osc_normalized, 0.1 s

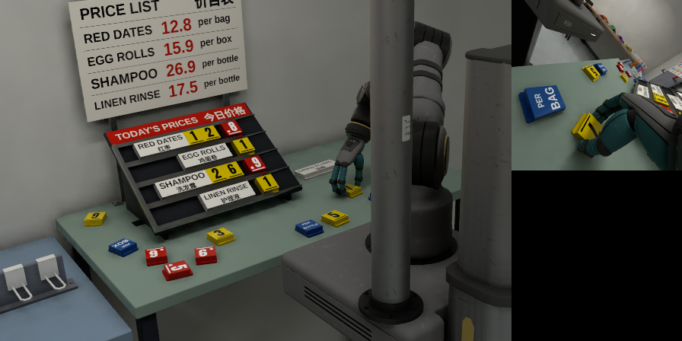R 433 -179 15, 0 0 -100, -17 99 0, 38, tips 13 12 105, 18 63 105, 3 63 105. Base. Camera -640 706 574, 81 -48 -34, -53 -84 -7

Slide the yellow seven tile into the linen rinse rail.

[0.000, 0.000, 0.000, 0.000, 0.000, 0.000, 0.44, 0.000, -0.028, 0.000, 0.000, 0.031, 0.000, 0.000, -0.007, 0.000, 0.000, 0.000, 0.000]
